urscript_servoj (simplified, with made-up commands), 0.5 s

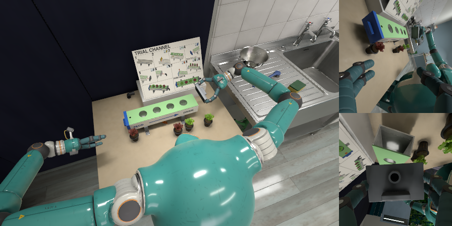R joints 47 78 -37 90 -36 72 -10, 450 -250 200, -1 88 -48, -94 -17 -29, 100, tips 0 -59 146, 12 58 147, -12 58 147. L joints -37 102 24 103 -8 66 -130, 329 340 218, 15 -90 -40, -35 -43 83, 83, tips 0 51 146, 12 -49 147, -12 -49 147. Torso joints 480. Base. Camera -131 133 933, 56 -17 -81, -32 -95 -2
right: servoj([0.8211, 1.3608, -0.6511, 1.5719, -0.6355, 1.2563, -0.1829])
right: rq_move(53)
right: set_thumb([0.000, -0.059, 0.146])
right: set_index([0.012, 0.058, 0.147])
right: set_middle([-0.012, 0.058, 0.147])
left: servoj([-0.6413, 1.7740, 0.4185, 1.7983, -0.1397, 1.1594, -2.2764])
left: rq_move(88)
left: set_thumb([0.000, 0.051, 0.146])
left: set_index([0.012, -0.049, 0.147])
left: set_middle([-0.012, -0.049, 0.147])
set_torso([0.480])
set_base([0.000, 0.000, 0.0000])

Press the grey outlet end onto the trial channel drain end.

right: servoj([0.7463, 1.1475, -0.6989, 1.2566, -0.5193, 1.3617, -0.2271])
right: rq_move(83)
right: set_thumb([0.000, -0.009, 0.138])
right: set_index([0.012, 0.017, 0.143])
right: set_middle([-0.012, 0.018, 0.143])
left: servoj([-0.6410, 1.7745, 0.4175, 1.7977, -0.1388, 1.1599, -2.2773])
left: rq_move(87)
left: set_index([0.012, -0.050, 0.147])
left: set_middle([-0.012, -0.050, 0.146])
set_base([0.000, 0.000, -0.0002])
